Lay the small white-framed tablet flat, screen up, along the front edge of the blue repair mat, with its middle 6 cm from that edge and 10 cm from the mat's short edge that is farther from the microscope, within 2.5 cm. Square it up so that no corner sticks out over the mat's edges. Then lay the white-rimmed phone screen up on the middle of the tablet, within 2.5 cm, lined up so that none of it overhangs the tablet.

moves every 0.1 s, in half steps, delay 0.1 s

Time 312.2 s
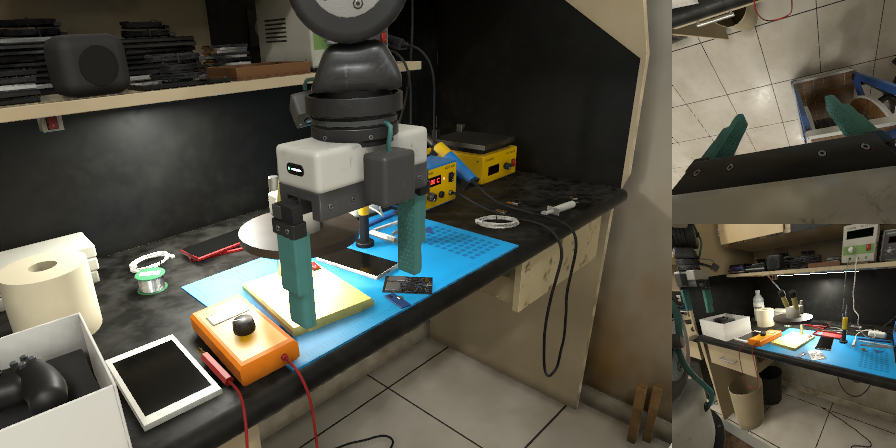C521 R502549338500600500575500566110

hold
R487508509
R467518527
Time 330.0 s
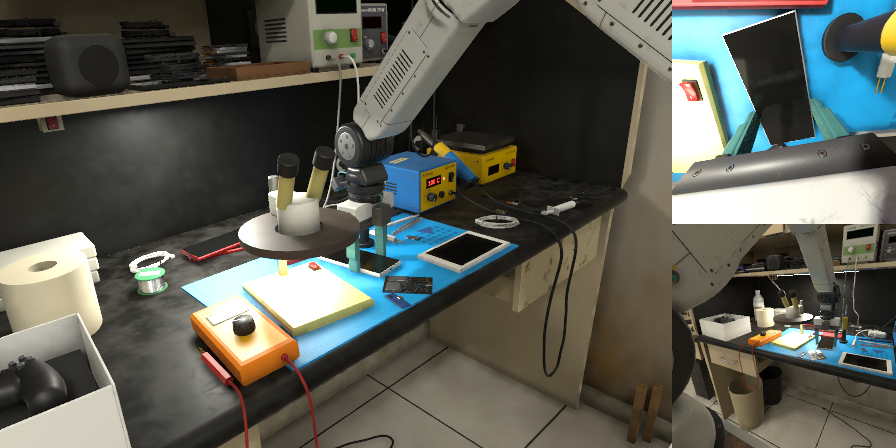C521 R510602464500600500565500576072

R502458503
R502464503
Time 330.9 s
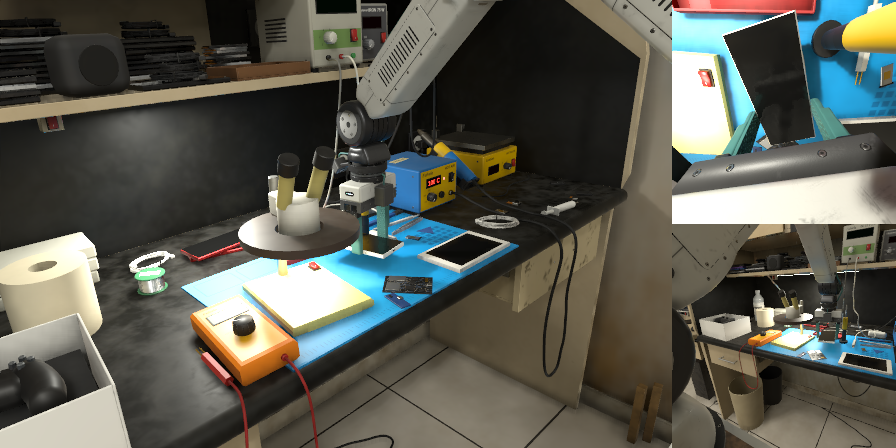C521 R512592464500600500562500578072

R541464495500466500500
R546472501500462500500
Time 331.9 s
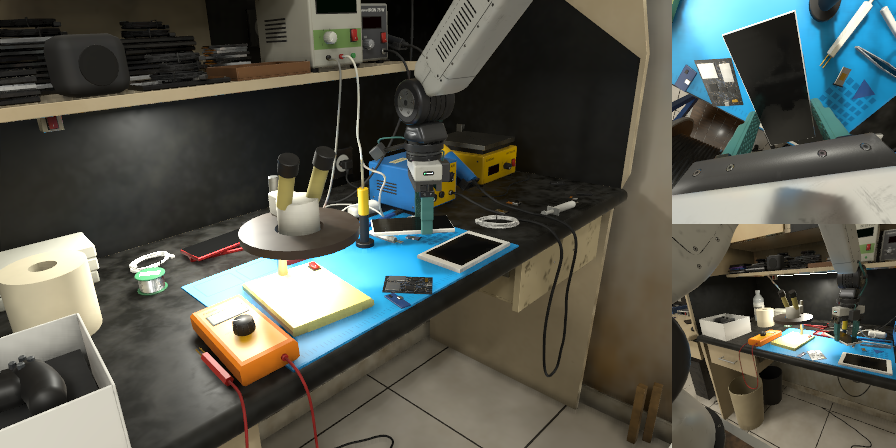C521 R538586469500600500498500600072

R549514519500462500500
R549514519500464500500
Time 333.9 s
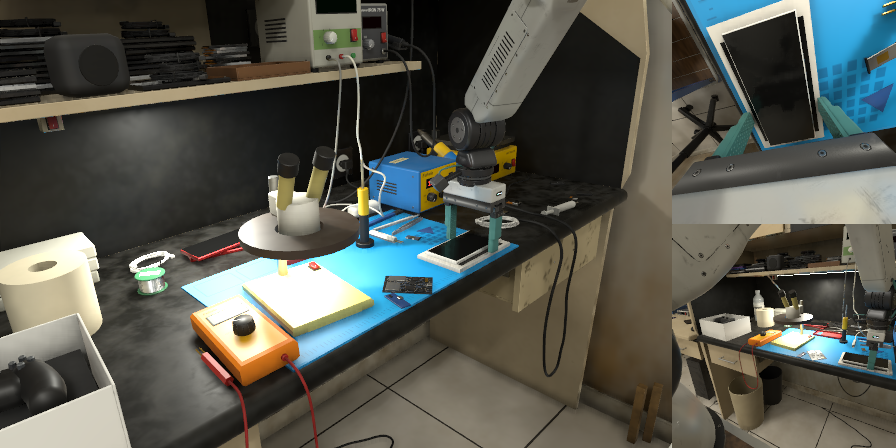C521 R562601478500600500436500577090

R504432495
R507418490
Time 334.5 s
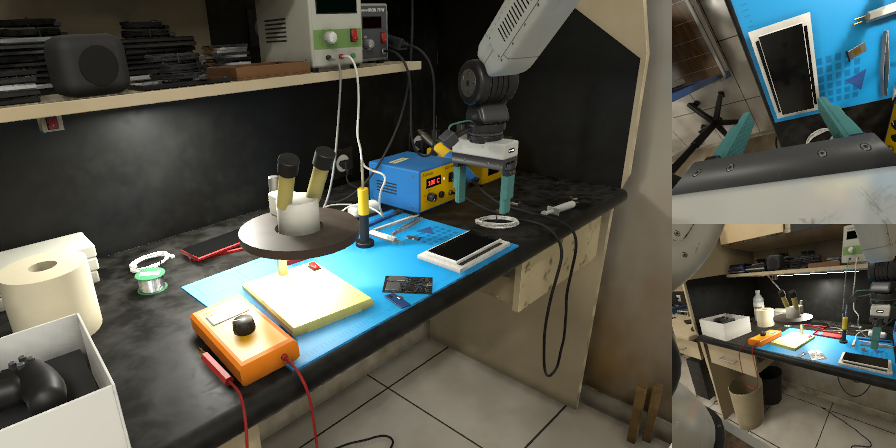C521 R567578473500600500436500577090

R514474482
R504492495
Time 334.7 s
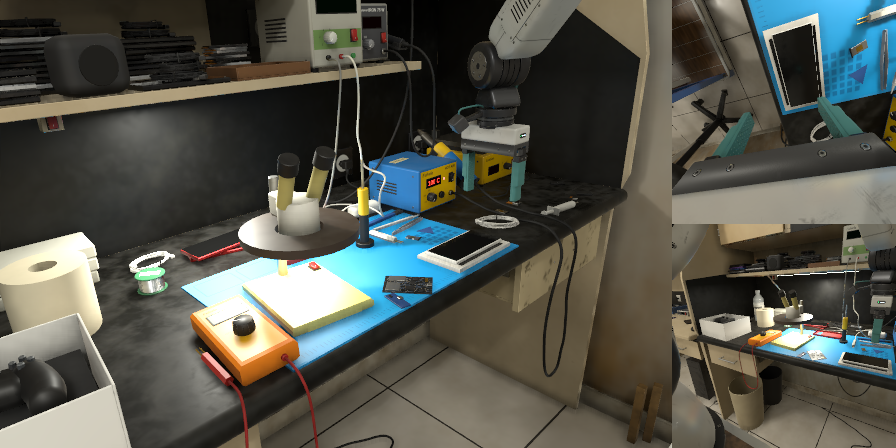C521 R569572470500600500436500577090

R500502500
hold
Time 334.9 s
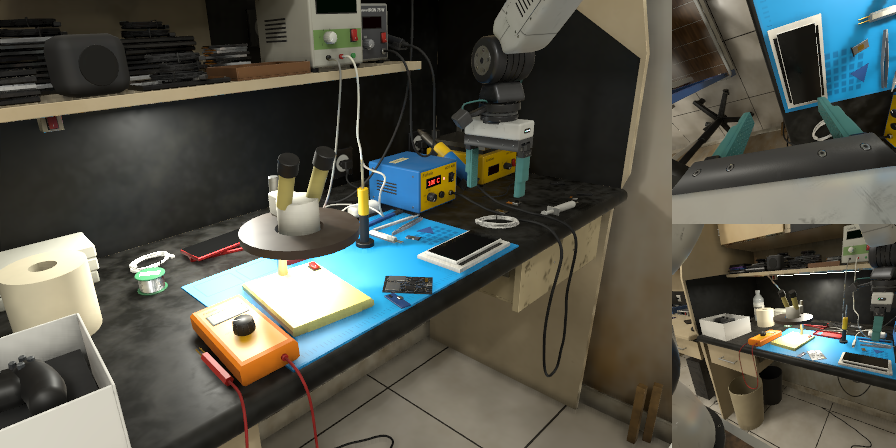C521 R570571469500600500436500577090

hold
hold
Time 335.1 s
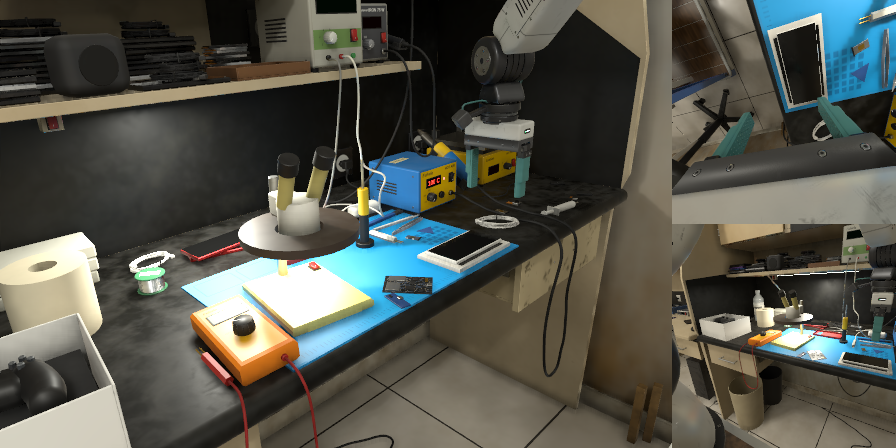C521 R570571469500600500436500577090

hold
hold
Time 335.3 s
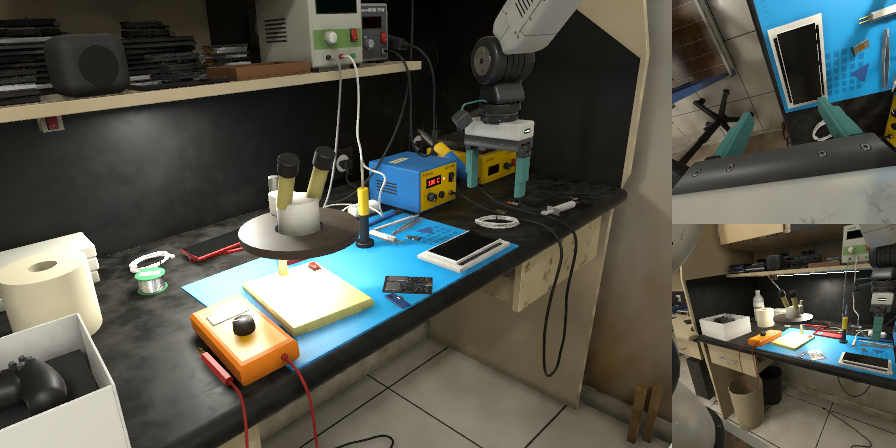C521 R570571469500600500436500577090

hold
hold
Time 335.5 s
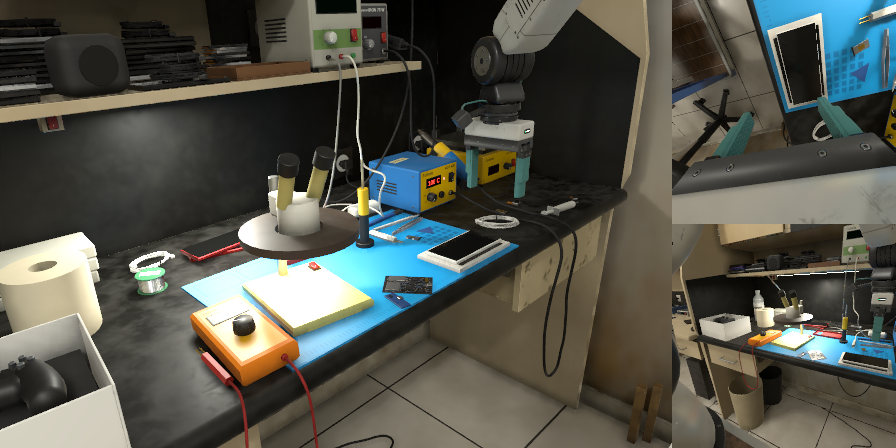C521 R570571469500600500436500577090

hold
hold
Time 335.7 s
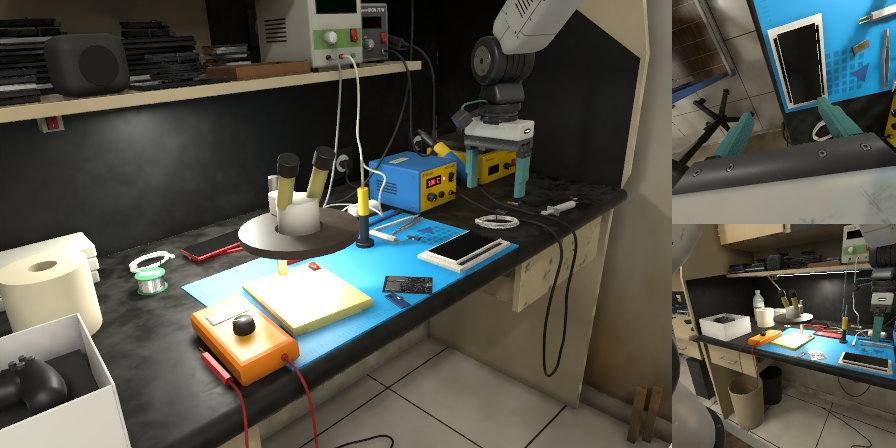C521 R570571469500600500436500577090

done
